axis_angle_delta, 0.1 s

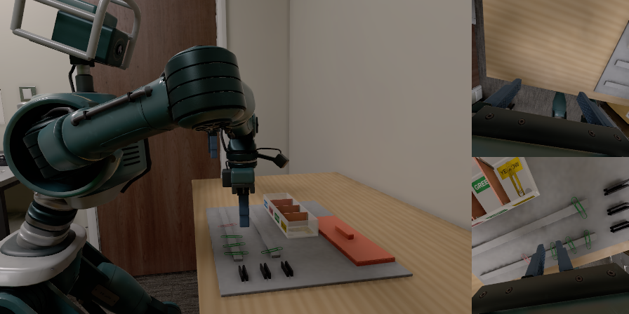R 376 -139 54, 1 -1 -100, -18 -98 1, 22. L 344 282 146, 0 0 -100, 0 -100 0, 110. Base. Camera 258 -800 305, 15 98 -16, 99 -16 -2

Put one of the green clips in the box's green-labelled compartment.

right position: -0.6 -0.1 -1.3; rotation: 0.12 0.71 -0.69 0.7
left position: 0.0 0.0 0.0
base: 0.0 0.0 0.0
